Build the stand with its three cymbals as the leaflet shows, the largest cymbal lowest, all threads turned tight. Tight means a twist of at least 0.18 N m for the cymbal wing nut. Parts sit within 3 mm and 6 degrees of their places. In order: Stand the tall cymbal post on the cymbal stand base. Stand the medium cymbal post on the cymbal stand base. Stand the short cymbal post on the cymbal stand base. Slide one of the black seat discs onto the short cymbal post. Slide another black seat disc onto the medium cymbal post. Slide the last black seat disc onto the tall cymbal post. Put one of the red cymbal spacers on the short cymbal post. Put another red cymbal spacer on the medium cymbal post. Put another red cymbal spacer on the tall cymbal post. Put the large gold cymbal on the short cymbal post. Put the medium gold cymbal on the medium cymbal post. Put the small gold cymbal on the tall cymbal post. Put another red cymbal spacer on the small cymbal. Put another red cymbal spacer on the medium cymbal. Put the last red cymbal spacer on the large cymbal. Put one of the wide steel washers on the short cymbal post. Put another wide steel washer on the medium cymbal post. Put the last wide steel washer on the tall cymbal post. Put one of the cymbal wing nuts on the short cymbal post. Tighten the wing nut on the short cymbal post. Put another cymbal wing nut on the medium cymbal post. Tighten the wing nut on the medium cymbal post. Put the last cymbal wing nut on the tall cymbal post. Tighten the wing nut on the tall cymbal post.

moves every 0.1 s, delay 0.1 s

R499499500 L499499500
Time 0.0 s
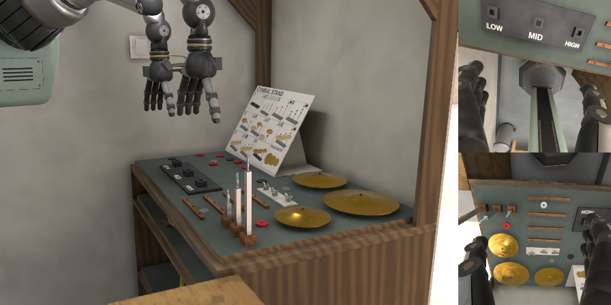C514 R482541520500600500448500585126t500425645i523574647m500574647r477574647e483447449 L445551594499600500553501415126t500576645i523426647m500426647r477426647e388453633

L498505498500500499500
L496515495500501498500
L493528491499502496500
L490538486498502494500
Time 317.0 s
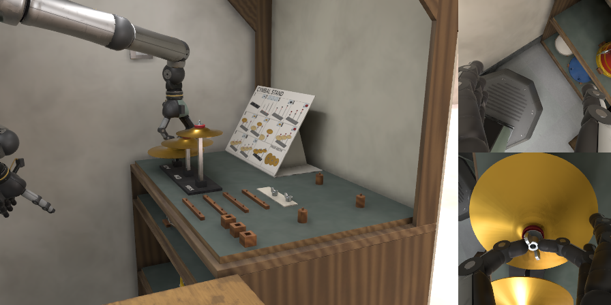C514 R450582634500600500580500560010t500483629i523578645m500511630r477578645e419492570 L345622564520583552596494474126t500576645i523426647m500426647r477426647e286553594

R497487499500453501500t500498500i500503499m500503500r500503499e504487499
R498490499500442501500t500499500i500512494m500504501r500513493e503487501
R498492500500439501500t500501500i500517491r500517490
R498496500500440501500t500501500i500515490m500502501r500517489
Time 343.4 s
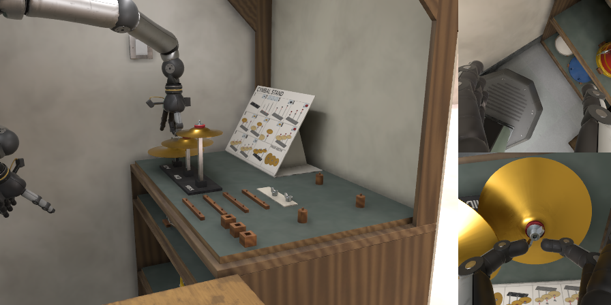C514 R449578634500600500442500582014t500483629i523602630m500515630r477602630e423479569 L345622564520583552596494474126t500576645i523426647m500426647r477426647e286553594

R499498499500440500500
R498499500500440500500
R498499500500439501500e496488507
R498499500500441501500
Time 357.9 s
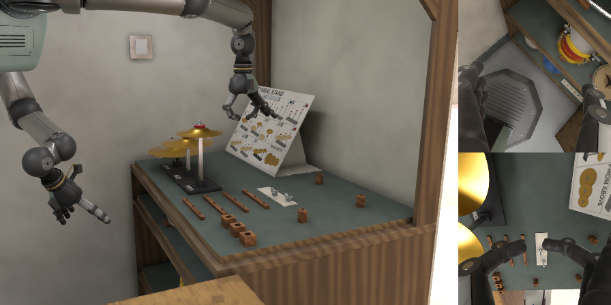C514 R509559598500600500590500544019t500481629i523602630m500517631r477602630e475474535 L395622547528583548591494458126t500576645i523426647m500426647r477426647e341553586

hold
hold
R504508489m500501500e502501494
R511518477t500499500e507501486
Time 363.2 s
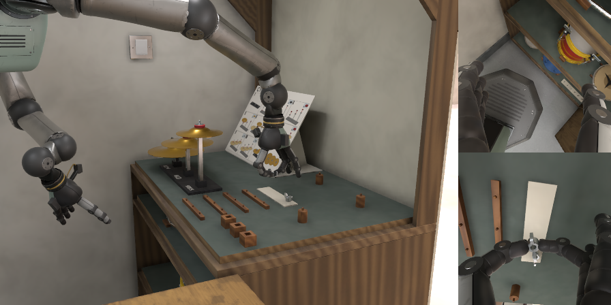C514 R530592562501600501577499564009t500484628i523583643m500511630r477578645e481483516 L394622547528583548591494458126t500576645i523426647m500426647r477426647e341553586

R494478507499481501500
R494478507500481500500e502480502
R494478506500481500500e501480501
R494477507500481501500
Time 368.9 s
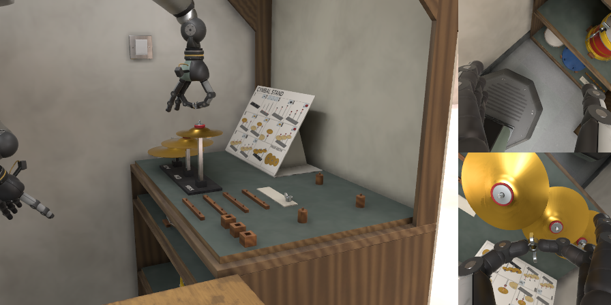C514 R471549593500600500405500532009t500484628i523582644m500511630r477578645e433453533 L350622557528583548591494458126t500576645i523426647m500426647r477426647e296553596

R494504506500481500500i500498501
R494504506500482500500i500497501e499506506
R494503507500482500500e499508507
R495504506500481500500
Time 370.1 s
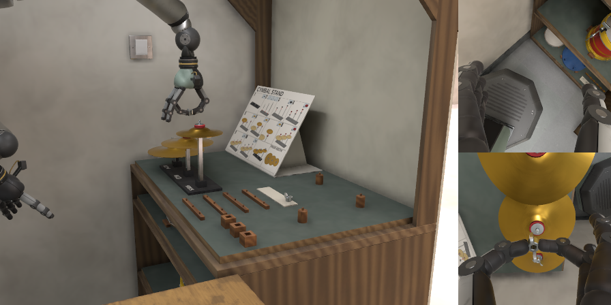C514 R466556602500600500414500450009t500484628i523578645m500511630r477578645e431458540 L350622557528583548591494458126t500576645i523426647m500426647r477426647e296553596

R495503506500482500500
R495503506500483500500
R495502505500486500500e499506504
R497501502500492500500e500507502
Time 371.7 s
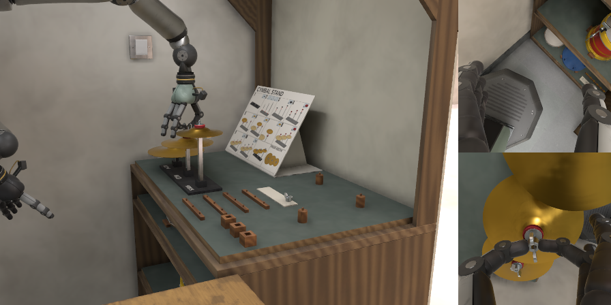C514 R463567604500600500433500426009t500484628i523578645m500511630r477578645e431465543 L350622557528583548590494458126t500576645i523426647m500426647r477426647e296553596

hold
R497499500
R496500500
R496501500
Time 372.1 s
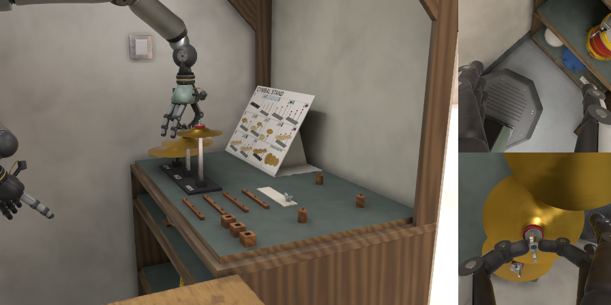C514 R463568603500600500433500426009t500484628i523578645m500511630r477578645e431465543 L350622557528583548591494458126t500576645i523426647m500426647r477426647e296553596

R497502501
R498502501
R498503500
R498503500
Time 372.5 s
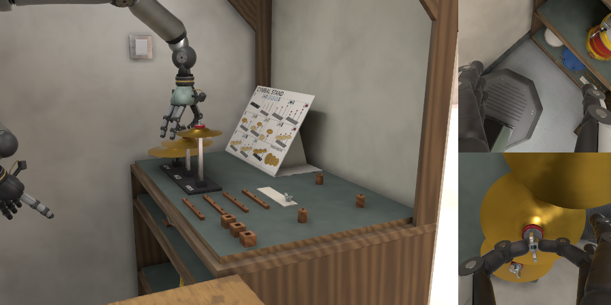C514 R463569604500600500433500426009t500484628i523578645m500511630r477578645e431466543 L350622557528583548590494458126t500576645i523426647m500426647r477426647e296553596

R498502500
hold
hold
hold
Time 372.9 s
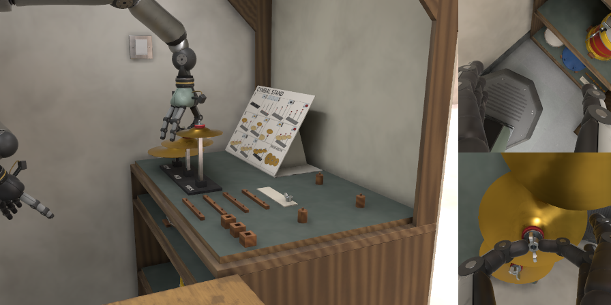C514 R463570604500600500433500426009t500484629i523578645m500511630r477578645e431466543 L350622557528583548590494458126t500576645i523426647m500426647r477426647e296553596

R498500499
R498501500500504499500
R499501500500525499500
R499500501500547500500
R500500500501559500500
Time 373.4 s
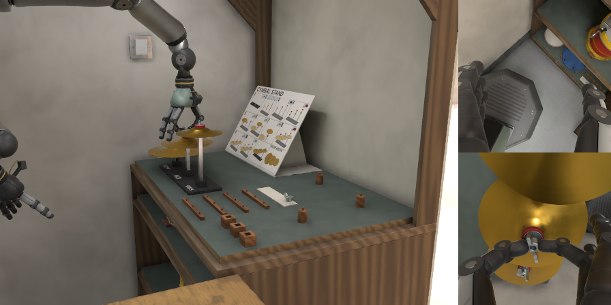C514 R463570604500600500412500453009t500484629i523578645m500511630r477578645e431469543 L350622557528583548590494458126t500576645i523426647m500426647r477426647e296553596

R500500500500561499500
R500500500500560499500
R499500501500561499500
R500500500500561499500
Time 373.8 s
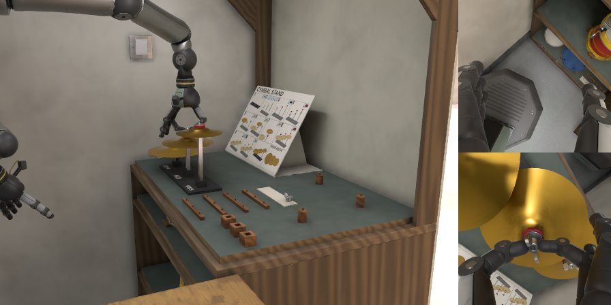C514 R463570605500600500409500541009t500484629i523578645m500511630r477578645e431475542 L350622557528583548590494458126t500576645i523426647m500426647r477426647e296553596

R500500499500560499500
R500500498500559499500e499504502
R500500498500558500500
R500500499500557500500e498504504
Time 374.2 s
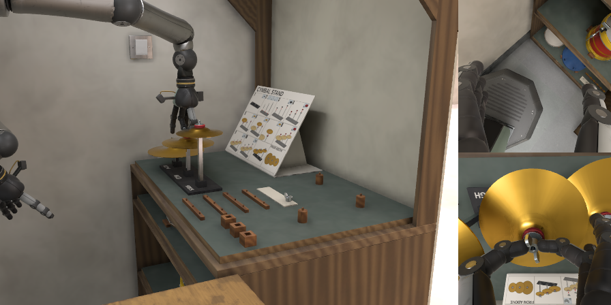C514 R464570604500600501473499596009t500484629i523578645m500511630r477578645e431478542 L350622557528583548590494458126t500576645i523426647m500426647r477426647e297552596

R500500498500558499500e500502503
R499499497499557499500
R499500497500556499500e500503501
R498500498500540500500
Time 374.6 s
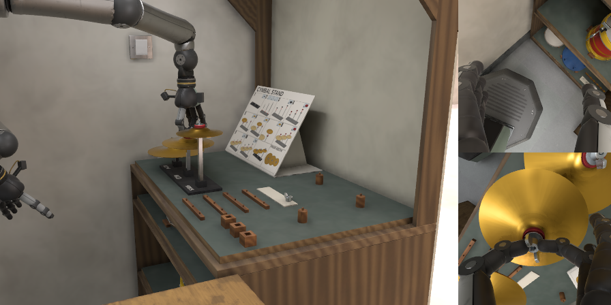C514 R464570604500600500555500584009t500484629i523578645m500511629r477578645e431479541 L350622557528583548591494458126t500576645i523426647m500426647r477426647e296553596

R498499498500518500500
hold
hold
R498498500t500507496m500488493
R498496500t500503498m500494497e499494504
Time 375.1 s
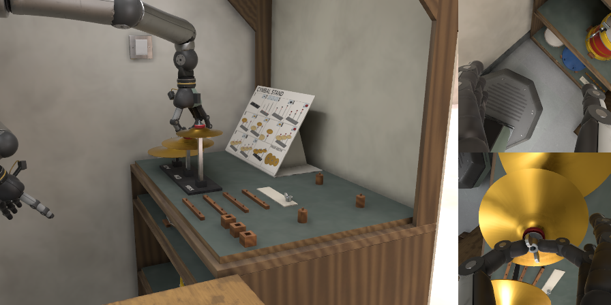C514 R464570604500600500568500574009t500484629i523578645m500511630r477578645e431479541 L350622557528583548590494458126t500576645i523426647m500426647r477426647e296553596

R498491500t500499500m500499500e500488503
R497486501500496500500m500500499e500486503
R497484501500475500500m500501499e500484504
R497487500500452500500t500498500i500506497m500504500r500506497
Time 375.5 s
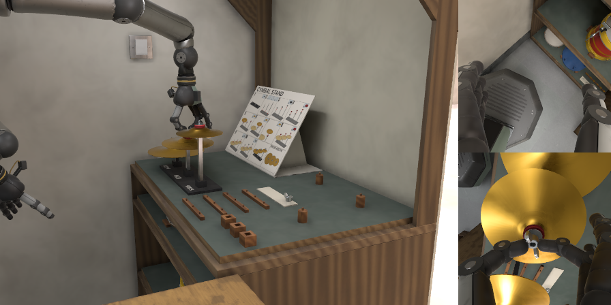C514 R464567604500600500562500578010t500483629i523578645m500511629r477578645e432473541 L350622557528583548590494458126t500576645i523426647m500426647r477426647e296553596

R498490500500442500500t500499500i500515492m500504501r500513493
R499493499500441501500i500517490m500503501r500514492
R499496500500441501500i500515490r500513491
R498498500500440500500i500511492r500511492e496487506
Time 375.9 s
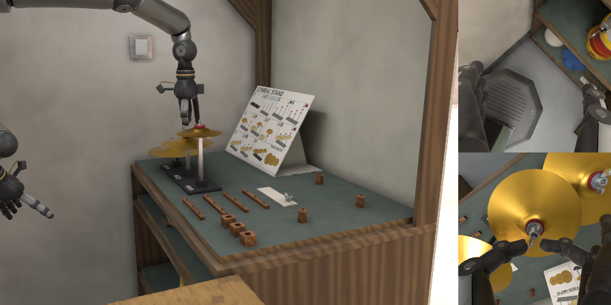C514 R464563604500600500482500598014t500482629i523593637m500515630r477590638e432467541 L350622557528583548591494458126t500576645i523426647m500426647r477426647e296553596

R498499501500440500500i500507494 Le500501501
R498498500500440500500r500505497
R498499499500441500500t500501500i500501499r500504497
R498499500500441500500i500502498
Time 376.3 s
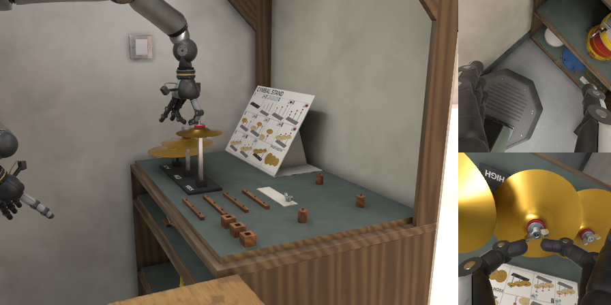C514 R463563604500600500412500547015t500482629i523599633m500515630r477601631e431462542 L350622557528583548591494458126t500576645i523426647m500426647r477426647e296553596

R499503500500446500500r500501499e497498506
R499506500500457500500i500504496r500503497e499506504
R499507500500486500500i500504496e500511503
R498505499500518500500
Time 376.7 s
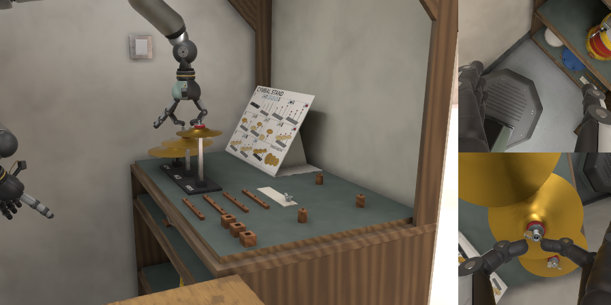C514 R464565604500600500402500479014t500483629i523598633m500515630r477600631e430462543 L350622557528583548590494458126t500576645i523426647m500426647r477426647e297552596

R498501499500541500500
R498500499500554499500
R498500500500560499500i500504496
R498499500500560500500m500501501
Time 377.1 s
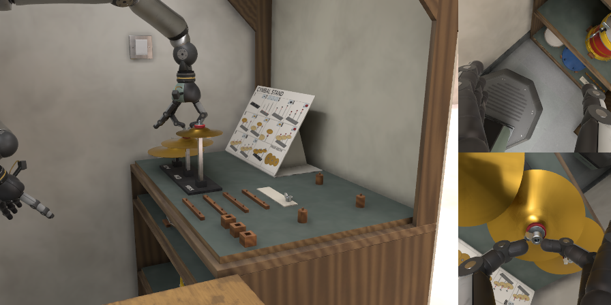C514 R464566604500600500409500542014t500483629i523598633m500515630r477600631e432468542 L350622557528583548590494458126t500576645i523426647m500426647r477426647e297552596

R498499500500559500500
R499499500500560499500
R498499499499560499500i500504496e498508503
R498500499500561500500
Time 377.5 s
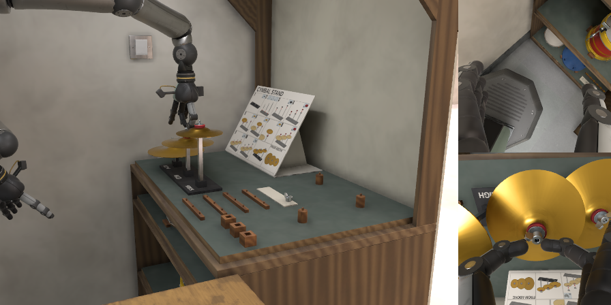C514 R464566604500600500476500597014t500483629i523598633m500515631r477600631e432473541 L350622557528583548591494458126t500576645i523426647m500426647r477426647e296553596

R498499501500559499500e498505504
R499499500500559499500e498502503
R498499500500557499500i500504496m500501500e499501503
R498499499500556500500e499503503
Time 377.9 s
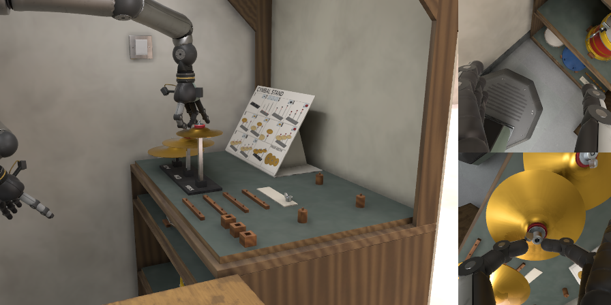C514 R464566604500600500559500581015t500483629i523598633m500515631r477600631e432474541 L350622557528583548591494458126t500576645i523426647m500426647r477426647e296553596

R499499499500538500500
R499499500500516499500
Ri500504496
hold
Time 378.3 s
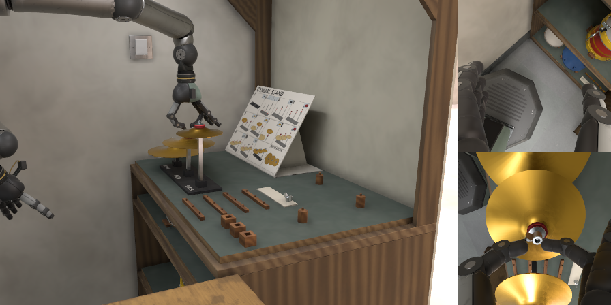C514 R464566604500600500589500546015t500483629i523597634m500516631r477600631e432475541 L350622557528583548591494458126t500576645i523426647m500426647r477426647e296553596

R498499500500498500500
R498496500500479501500e498491503
R498493500500456501500i500504497e499485503 Le501500500
R498491499500444500500m500499500e499484502
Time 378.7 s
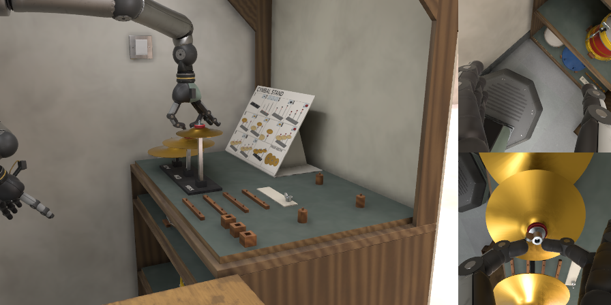C514 R464566604500600500576500564015t500483629i523597634m500516631r477600631e432472541 L350622557528583548591494458126t500576645i523426647m500426647r477426647e295555596

R499491500501441500500
R498497499500439501500i500504496
R499497500500439501500
R498499500500439500500i500504497
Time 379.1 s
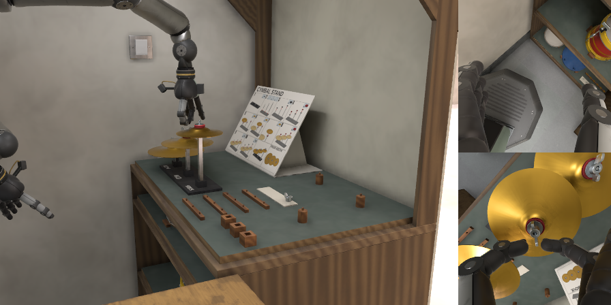C514 R464564604500600500499500600014t500483629i523600632m500515631r477600631e431466542 L350622557528583548590494458126t500576645i523426647m500426647r477426647e296553596

R498498500500439500500i500503498e496485506
R498498500500440500500i500503497
R498498500500441500500
R498499500500441500500i500502498
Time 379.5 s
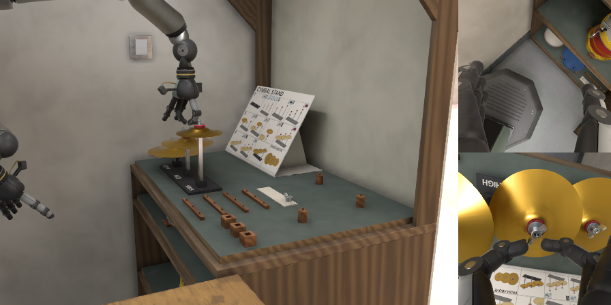C514 R464563604500600500421500561014t500483629i523601631m500515631r477600631e430460543 L350622557528583548590494458126t500576645i523426647m500426647r477426647e296553596

R499499500500442500500e496494507
R498499500500443500500e498499504
R499499499500443500500e499502503
R499501499500446500500e500506502
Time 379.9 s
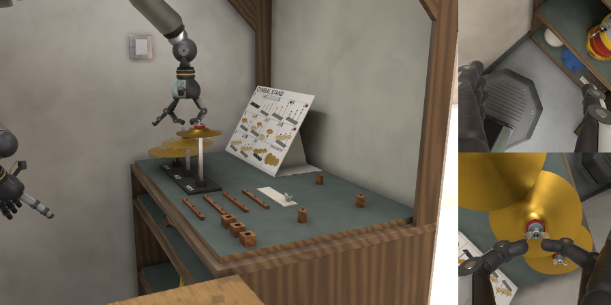C514 R463563604500600500402500478014t500483629i523601631m500515631r477600631e429457544 L350622557528583548591494458126t500576645i523426647m500426647r477426647e296553596

R498505500500451500500e501511501
R498507500500476500500e503521499
R498505500500515500500e503523498
R499503499500543500500
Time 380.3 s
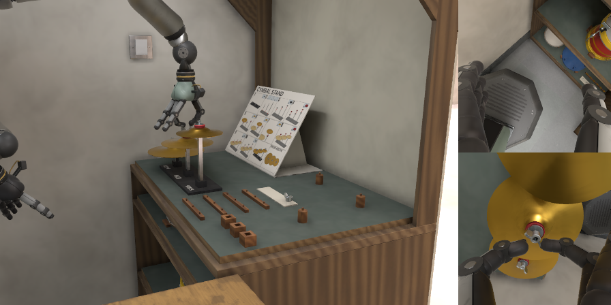C514 R464566604500600500424500435014t500483629i523601631m500515631r477600631e431464543 L350622557528583548590494458126t500576645i523426647m500426647r477426647e296553596

R499501499500556499500
R498499499499559499500e500512502
R498499499499557500500 Le502499501
R498499500500558499500m500501500
